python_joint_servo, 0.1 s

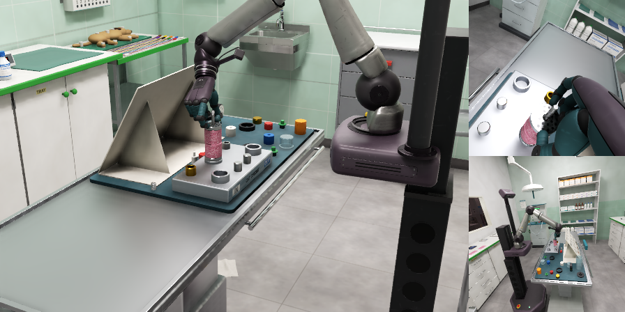R joints -11 33 -9 94 47 72 -101, 468 151 153, -26 3 -96, 7 100 1, 26, tips 16 19 107, 17 74 108, 6 45 63, -10 43 56, -22 42 51. Torso joints 740. Base. Camera -77 1448 635, 32 -87 -37, -94 -35 0
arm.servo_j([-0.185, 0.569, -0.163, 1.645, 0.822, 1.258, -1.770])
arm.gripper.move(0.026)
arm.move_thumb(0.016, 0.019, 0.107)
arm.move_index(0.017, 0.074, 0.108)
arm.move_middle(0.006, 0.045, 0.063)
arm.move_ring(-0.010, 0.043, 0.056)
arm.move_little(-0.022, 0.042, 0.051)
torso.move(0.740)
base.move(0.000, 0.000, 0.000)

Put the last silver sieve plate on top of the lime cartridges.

arm.servo_j([-0.186, 0.569, -0.163, 1.643, 0.820, 1.260, -1.766])
arm.gripper.move(0.010)
arm.move_thumb(0.016, 0.023, 0.106)
arm.move_index(0.017, 0.070, 0.106)
arm.move_little(-0.021, 0.041, 0.052)
